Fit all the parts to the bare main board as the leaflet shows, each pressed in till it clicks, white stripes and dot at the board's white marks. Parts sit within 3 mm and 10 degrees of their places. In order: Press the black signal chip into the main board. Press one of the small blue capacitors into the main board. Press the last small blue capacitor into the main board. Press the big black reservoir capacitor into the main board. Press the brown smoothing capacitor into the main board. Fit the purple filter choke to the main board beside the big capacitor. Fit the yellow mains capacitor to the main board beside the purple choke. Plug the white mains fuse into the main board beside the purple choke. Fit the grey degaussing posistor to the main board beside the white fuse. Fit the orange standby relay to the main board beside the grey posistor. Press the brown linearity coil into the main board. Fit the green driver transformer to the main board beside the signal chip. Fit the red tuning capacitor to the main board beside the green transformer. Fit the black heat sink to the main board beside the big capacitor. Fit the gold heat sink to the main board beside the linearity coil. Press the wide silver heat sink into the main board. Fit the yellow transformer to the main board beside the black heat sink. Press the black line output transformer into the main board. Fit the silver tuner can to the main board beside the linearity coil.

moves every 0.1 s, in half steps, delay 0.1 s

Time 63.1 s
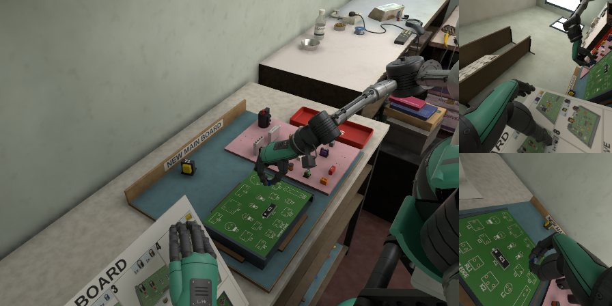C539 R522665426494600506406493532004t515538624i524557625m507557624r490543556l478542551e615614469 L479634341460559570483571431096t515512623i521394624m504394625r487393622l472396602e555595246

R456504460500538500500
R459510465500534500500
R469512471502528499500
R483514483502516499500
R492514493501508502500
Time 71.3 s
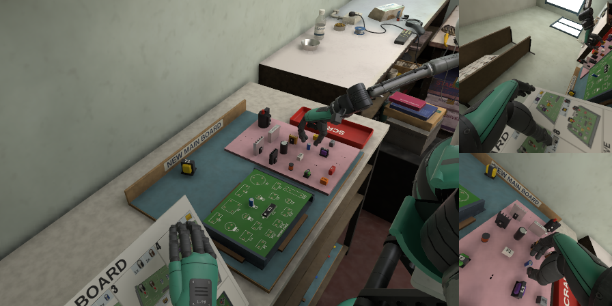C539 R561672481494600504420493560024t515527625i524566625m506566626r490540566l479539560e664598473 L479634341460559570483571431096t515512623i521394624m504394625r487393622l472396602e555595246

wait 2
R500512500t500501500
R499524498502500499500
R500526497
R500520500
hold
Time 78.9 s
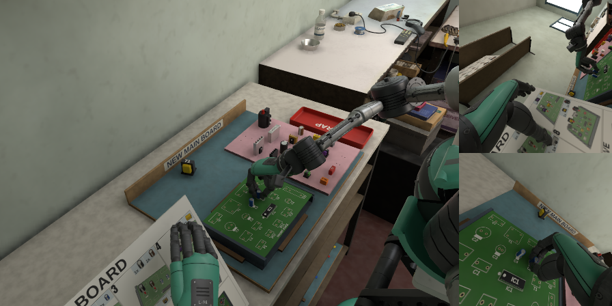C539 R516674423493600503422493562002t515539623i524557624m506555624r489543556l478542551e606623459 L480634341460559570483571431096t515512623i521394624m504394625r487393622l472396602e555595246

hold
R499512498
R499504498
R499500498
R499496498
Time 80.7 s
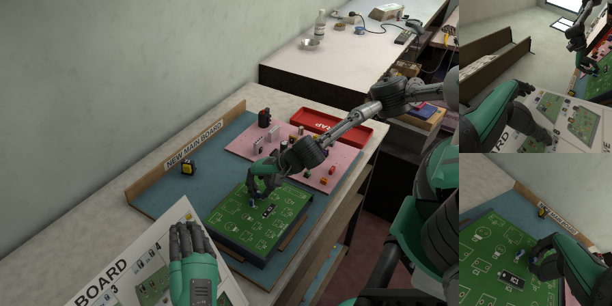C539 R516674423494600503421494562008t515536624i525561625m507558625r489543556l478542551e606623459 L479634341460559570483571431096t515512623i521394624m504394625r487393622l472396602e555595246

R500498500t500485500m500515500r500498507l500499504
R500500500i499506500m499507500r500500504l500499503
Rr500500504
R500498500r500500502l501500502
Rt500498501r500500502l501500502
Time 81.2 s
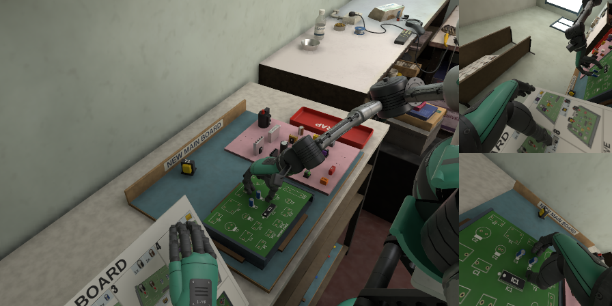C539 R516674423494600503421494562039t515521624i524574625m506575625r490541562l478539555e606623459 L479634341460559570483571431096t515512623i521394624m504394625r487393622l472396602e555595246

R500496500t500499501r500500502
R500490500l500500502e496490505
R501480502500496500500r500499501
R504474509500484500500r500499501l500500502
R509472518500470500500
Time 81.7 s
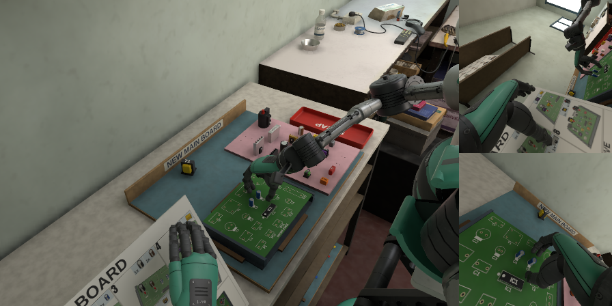C539 R516671423494600503421494561040t515519625i524574625m506575625r490541565l478539558e606621460 L479634341460559570483571431096t515512623i521394624m504394625r487393622l472396602e555595246

R513476528500464500500
R515482534500462500500
R515490537500462500500
R515492537501460502500
R515492537501460502500
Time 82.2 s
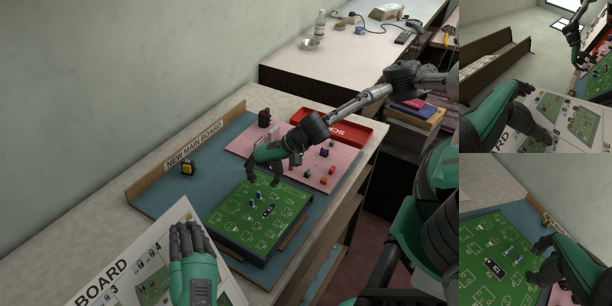C539 R519666430494600501406494534040t515519625i524574625m506575625r490540566l478539560e616615469 L479634341460559570483571431096t515512623i521394624m504394625r487393622l472396602e555595246

R517494537500462500500
R517496537500462500500e541466522
R516498538498462501500e536464518
R514498539498462501500
R516498538500462500500
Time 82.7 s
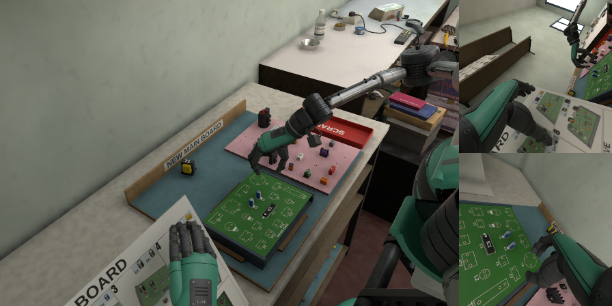C539 R523665439493600500400493500040t515519625i524574625m506575625r490540566l478539560e627607475 L479634341460559570483571431096t515512623i521394624m504394625r487393622l472396602e555595246

R516498538500462500500
R516500538500462500500
R514500539500462500500
R516500538500462500500
R516500538500462500500
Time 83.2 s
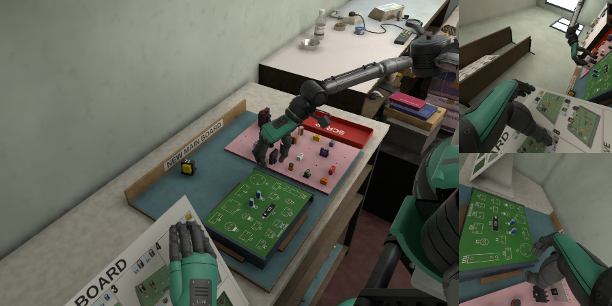C539 R527665449494600497406493466040t515519625i524574625m506575625r490540566l478539560e632602476 L479634341460559570483571431096t515512623i521394624m504394625r487393622l472396602e555595246

R516502538500462500500
R515500537500460500500
R516500535500460500500
R515500537501460502500
R515502537501462502500
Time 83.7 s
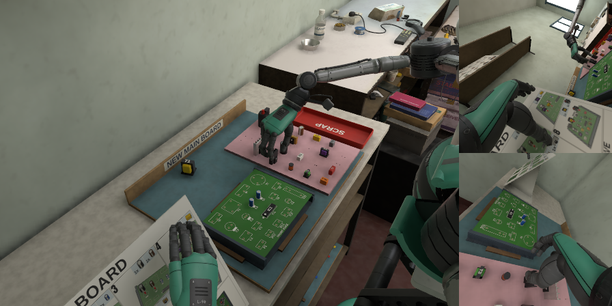C539 R531665459495600495423493437040t515519625i524574625m506575625r490540566l478539560e632603476 L479634341460559570483571431096t515512623i521394624m504394625r487393622l472396602e555595246

R515502537500462500500
R516502538502462499500e468498497
R515502537502460499500
R515502537500462500500
R515504537500462500500
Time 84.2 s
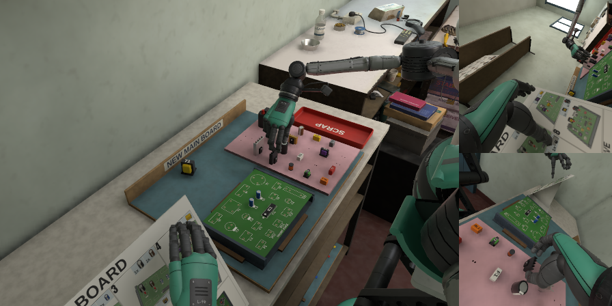C539 R535665467496600494446493416040t515519625i524574625m506575625r490540566l478539560e625604475 L479634341460559570483571431096t515512623i521394624m504394625r487393622l472396602e555595246

R516504538502462499500
R515506537502462499500
R514508532500464500500
R511512522500472500500
R507514512502482499500
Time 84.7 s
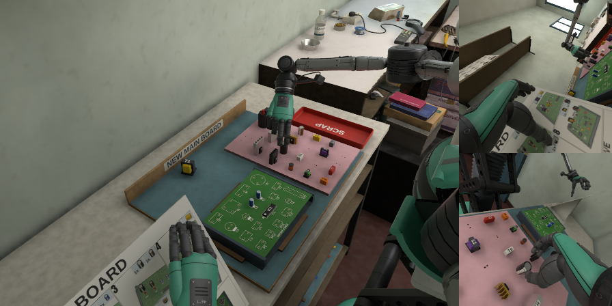C539 R539666477498600492481492402040t515519625i524574625m506575625r490540566l478539560e614605472 L479634341460559570483571431096t515512623i521394624m504394625r487393622l472396602e555595246

hold
hold
R500500500
hold
hold
R500512500t500501500
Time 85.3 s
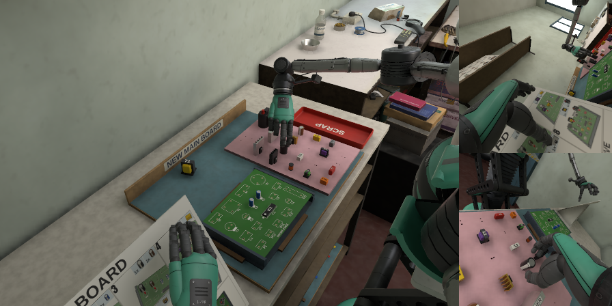C539 R540668479499600493489493401040t515519625i524574625m506575625r490540566l478539560e611605470 L479634341460559570483571431096t515512623i521394624m504394625r487393622l472396602e555595246

R498524501t500509499i499497500m500497500r500500499l501500499
R497532500t500503500i500499500m500498500r500500501l501500500
R499532498t500507499i500497500m500497500r501500500
R502526499t500498500i500499500r500500501
R500518500
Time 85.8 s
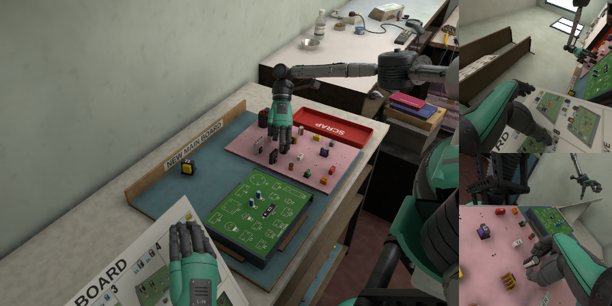C539 R540674479499600493488493401033t515524624i524572625m506573625r490540566l479539559e608608468 L479634341460559570483571431096t515512623i521394624m504394625r487393622l472396602e555595246

hold
hold
hold
Rt500502500i500498500m500498500
Rt500504500i500496500m500496500
hold
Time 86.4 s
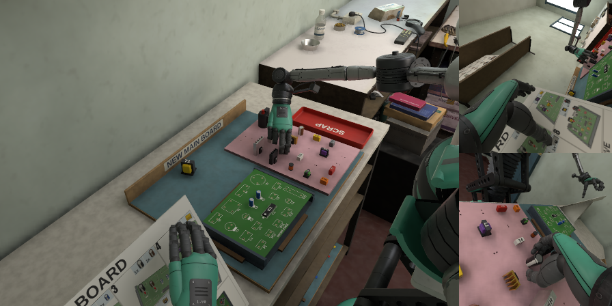C539 R540676479499600493488493401032t515523624i523570625m506570625r490540566l479539560e608609468 L479634341460559570483571431096t515512623i521394624m504394625r487393622l472396602e555595246

Rt500504500i500496500m500496500
Rt500503500i500496500m500496500
Rt500503500i500496500m500496500
Rt500501500i500499500m500499500
Rt501509498i499497499m500496499r500500498l500500498
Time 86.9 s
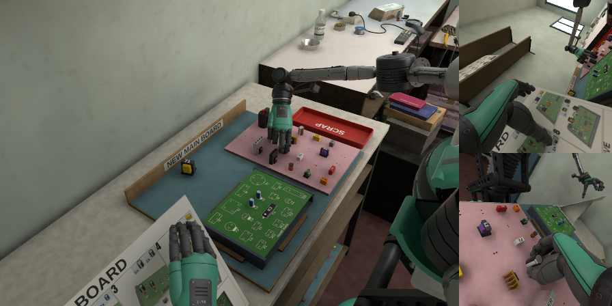C539 R540676479499600493488493401021t515529624i524565625m506565625r490540566l479539560e608609468 L479634341460559570483571431096t515512623i521394624m504394625r487393622l472396602e555595246

Rt502519494i499492497m500492496r500500497l500500497
Rt502524491i499489496m500489495
Rt502521492r500500497l501500497
Rt502521492i498488497m499489496r500500497
Ri498489497l501501498
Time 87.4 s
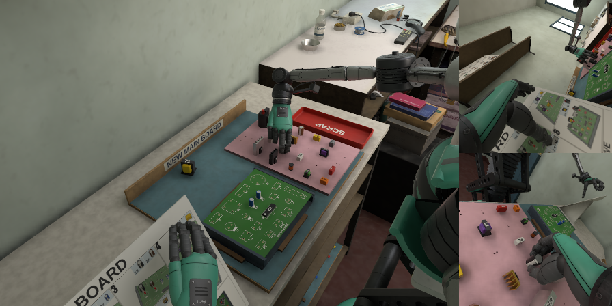C539 R540676479499600493488493401016t516532623i524564624m507564624r490540563l479539556e608609468 L479634341460559570483571431096t515512623i521394624m504394625r487393622l472396602e555595246

Rt501519493m499490496r500500497l500501498
R500500500t501517494i499490497l500500498
R500498500t501518494r500501497l500500498
R500490500t502522492i498488496m500489496r500501497l500501498
R500480500t502523491i498487496m500488495
R500464497500504500500t502525491i498486496m500487495r500501498l500501499e519480516
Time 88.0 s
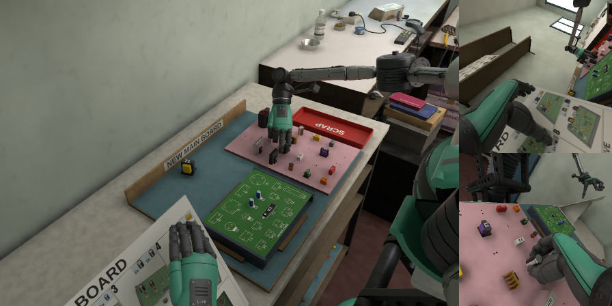C539 R540676479499600493488493401016t516532623i524563625m506563624r490541558l479540553e608609468 L479634341460559570483571431096t515512623i521394624m504394625r487393622l472396602e555595246

R498452494500512500500l500501499
R490446480500522500500
R480446460500532500500t502525490i497487495r499501499
R469456441500538500500
R463468430500540500500
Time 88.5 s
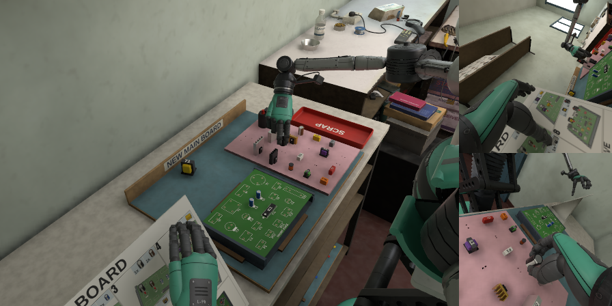C539 R538665475498600494474494404016t516532624i524563625m506563625r490542556l478542551e616604473 L479634341460559570483571431096t515512623i521394624m504394625r487393622l472396602e555595246

R460480422500540500500e522494509
R459488421500540500500e515492507
R459494421498540501500e508496504
R459500421498540501500e500498500
R457500422500540500500
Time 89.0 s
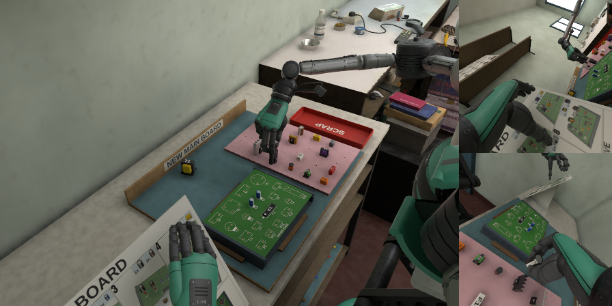C539 R527660455497600495442495419016t516532624i523563625m506563625r490542556l478542551e622603475 L479634341460559570483571431096t515512623i521394624m504394625r487393622l472396602e555595246

R457500422500540500500
R459500421500540500500
R459500421501540502500
R459500421501540502500e457486489
R458500419500540500500e449488485
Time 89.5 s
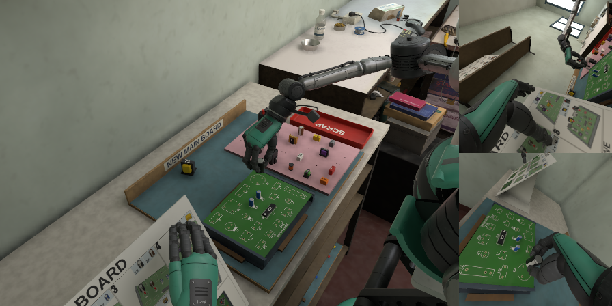C539 R516660436496600497417495444016t516532624i523563625m506563625r490542556l478542551e616601474 L479634341460559570483571431096t515512623i521394624m504394625r487393622l472396602e555595246

R458500419500540500500e445496479
R459500421500540500500e440508470
R457500422500540500500e437516462
R457506422500542500500e434522454
R460512425500540500500e434526447
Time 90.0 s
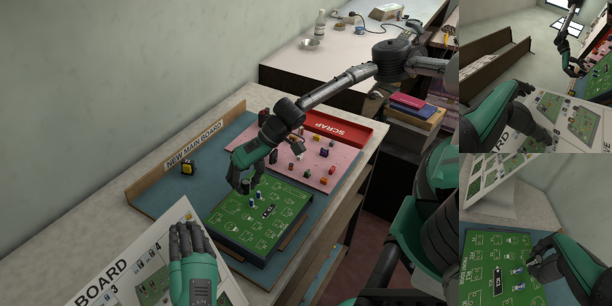C539 R506660415496600498403496476016t516532624i523563625m506563625r490542556l478542551e602601467 L479634341460559570483571431096t515512623i521394624m504394625r487393622l472396602e555595246

R461514430498538501500e438526444
R468522444500534500500
R479530461500528500500
R490530480501518502500
R497524492
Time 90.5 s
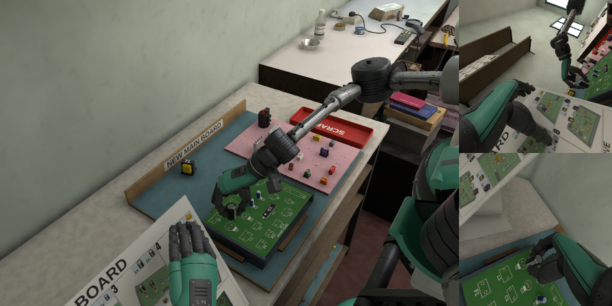C539 R497665399496600499400496507016t516532624i523563625m506563625r490542556l478542551e587608454 L479634341460559570483571431096t515512623i521394624m504394625r487393622l472396602e555595246

R500514500500502500500
hold
hold
hold
hold
R500502500503500500500
